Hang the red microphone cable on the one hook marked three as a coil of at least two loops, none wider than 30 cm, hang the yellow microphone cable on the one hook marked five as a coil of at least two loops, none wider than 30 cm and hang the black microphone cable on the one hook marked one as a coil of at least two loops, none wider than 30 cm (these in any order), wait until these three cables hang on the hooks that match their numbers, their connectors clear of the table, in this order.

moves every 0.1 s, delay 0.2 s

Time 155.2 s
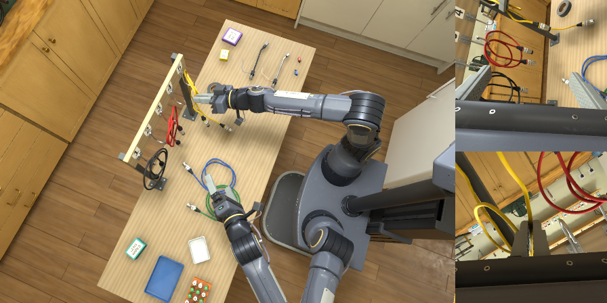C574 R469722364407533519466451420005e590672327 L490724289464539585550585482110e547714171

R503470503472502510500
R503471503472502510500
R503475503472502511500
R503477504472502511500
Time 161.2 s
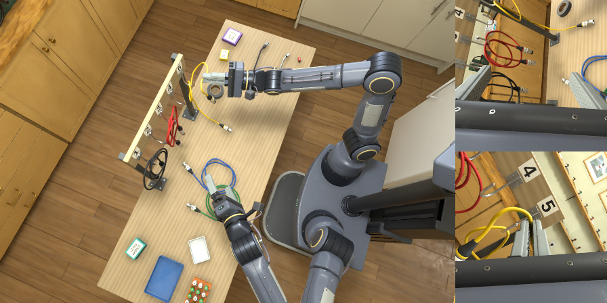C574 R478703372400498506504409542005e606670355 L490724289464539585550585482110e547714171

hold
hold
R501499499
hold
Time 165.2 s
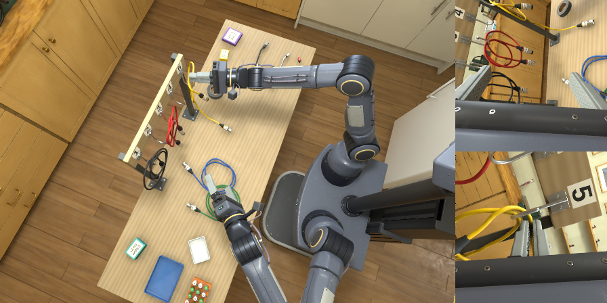C574 R465714380400503505498404527005e590676357 L490724289464539585550585482110e547714171

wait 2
R501499500500500500511
hold
R501500500
hold
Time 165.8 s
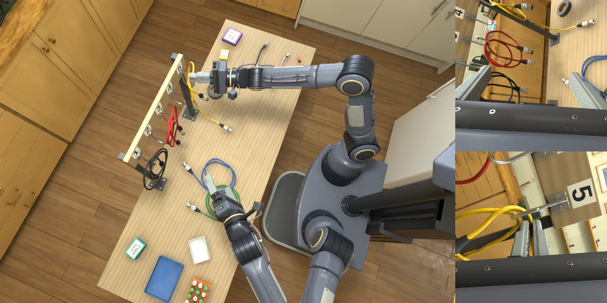C574 R465714380400503505498404527005e590676357 L490724289464539585550585482110e547714171

hold
hold
R501502500
hold
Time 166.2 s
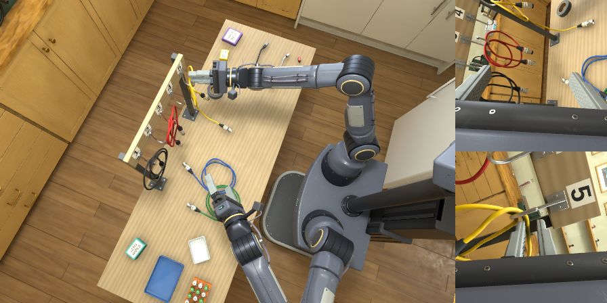C574 R465714380400503505499404527016e590676357 L490724289464539585550585482110e547714171

hold
R504502500
R509502500
R513501500
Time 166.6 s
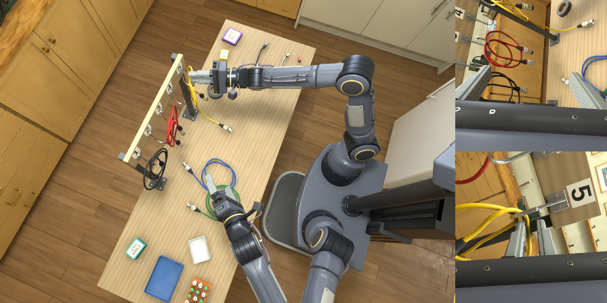C574 R465714380400503505499404527016e590676357 L490724289464539585550585482110e547714171

R516501500500500500505
R523502501e514494499
R531503502500500500510e520492500
R536504502e525492502
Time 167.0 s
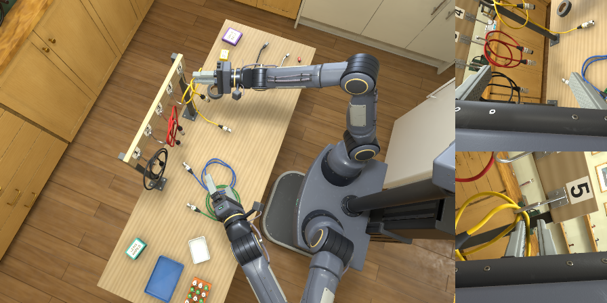C574 R469715380400503505498404527016e593675357 L490724289464539585550585482110e547714171

R537505502500499500504e526493503
R534505501
R528504501500500500500
R517503501
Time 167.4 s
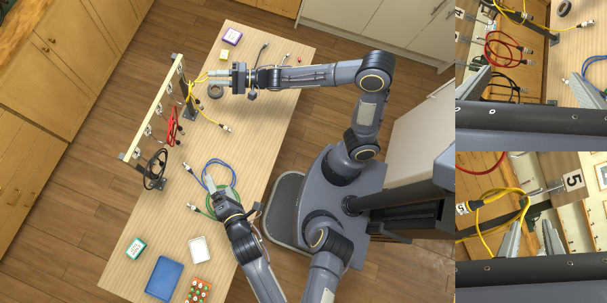C574 R483717381400503505498404527030e603671357 L490724289464539585550585482110e547714171

R507501500
hold
R501499500
hold
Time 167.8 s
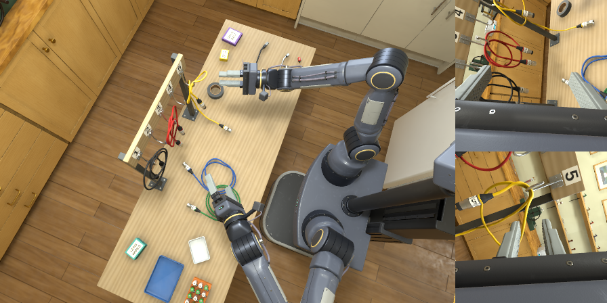C574 R491719381400503505498404527030e609670358 L490724289464539585550585482110e547714171

hold
hold
hold
hold
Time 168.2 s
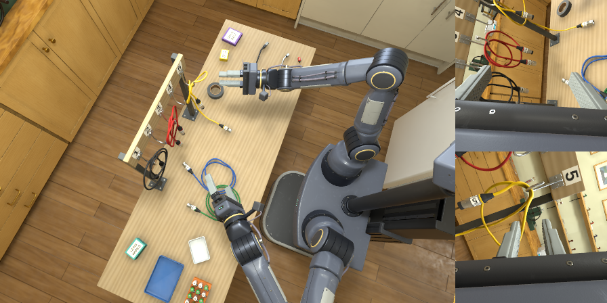C574 R491719381400503505498404527030e609670358 L490724289464539585550585482110e547714171

hold
hold
hold
hold
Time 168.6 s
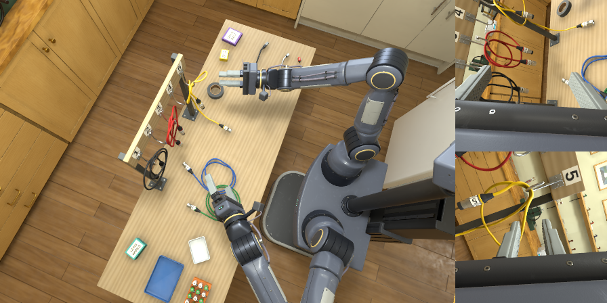C574 R491719381400503505498404527030e609670358 L490724289464539585550585482110e547714171

hold
hold
R504505496513500496500
R508511492527500491500
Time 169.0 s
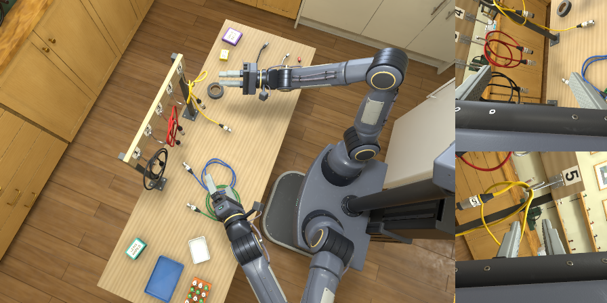C574 R491719381400503505498404527030e609670358 L490724289464539585550585482110e547714171

R511515489537500488500
R512517489542500486500
R512518488545500485500e504494480
R513518489544500485500e499493472
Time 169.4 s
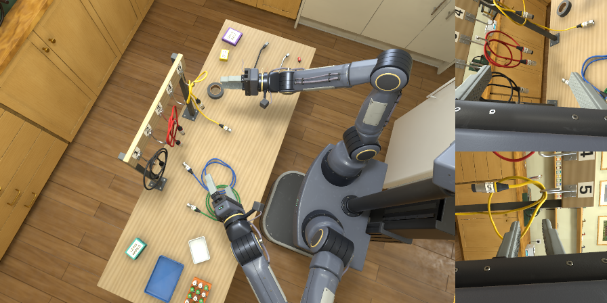C574 R494724378401514509484402486030e613668354 L490723289464539585550585482110e547714171

R512518489545499485500
R512519490546497485500
R511519491545494485500
R511519492544492485500
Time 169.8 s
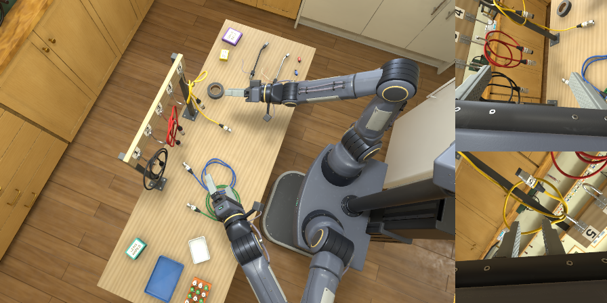C574 R498731373405526520467430437030e612666345 L490723289464539585550585482110e547714171

R510520493544489484500e480505454
R509520494542486484500e479507459
R508521496541484483500
R508522496540483482500
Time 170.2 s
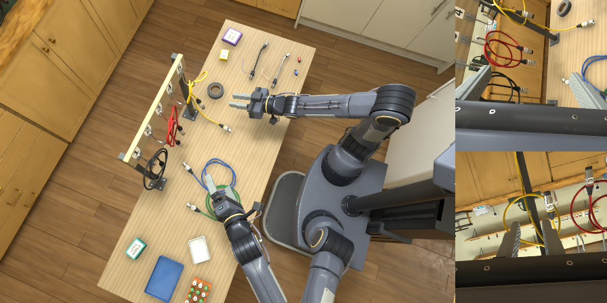C574 R502739370409531528468492406030e605666327 L490724289464539585550585482110e547714171

R508523497540483482500
R508522497539482482500
R507522497539481482500e476520465
R506522497538481483503e474525463
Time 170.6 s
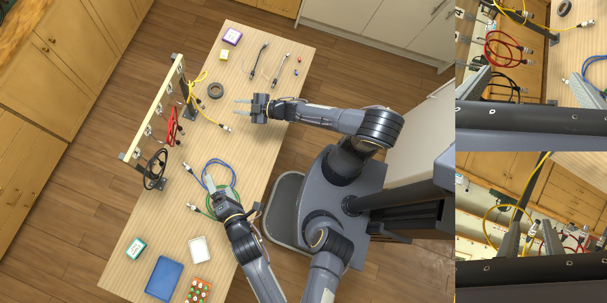C574 R505749368412539527497553415030e596671313 L490724289464539585550585482110e547714171

R505524497537480483500e473528466
R505524498537478482504e472531470
R504524498535476483500e472532475
R503525498534474483507e472534479
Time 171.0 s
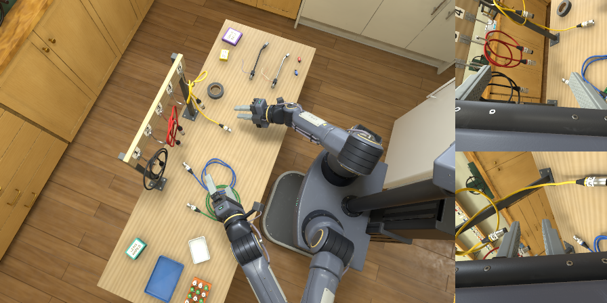C574 R507759366416547527535585462030e585681298 L490724289464539585550585482110e547714171

R501526498533473482500e473535483
R501526499533472482503
R501526499532472483500
R501526499532472483503
